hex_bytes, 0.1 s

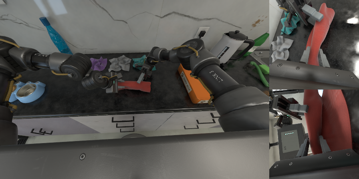R 27 458 357, -45 15 -88, -1 98 17, 36. L -78 457 347, 48 75 47, 5 50 -86, 28. Base. Head -3 56. Camera 525, 0 83 56, 100 0 0

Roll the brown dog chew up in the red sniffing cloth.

7FE7FE7FC77F7FB7B39E68037FE8047847FE7B2C79800800800800800
